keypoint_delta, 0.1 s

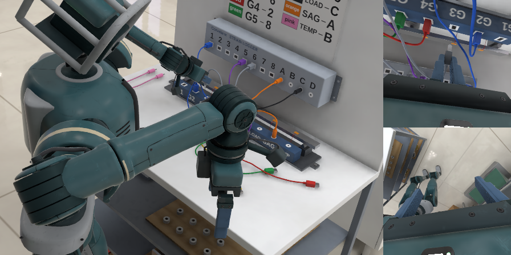R 104 679 749, 0 100 0, 5 0 -100, 110. L 130 957 1700, 59 60 54, -68 2 73, 13. Base. Camera 1090, 5 56 82, 100 -8 0

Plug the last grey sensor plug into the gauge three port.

R500500500 L510525507510491499493491518
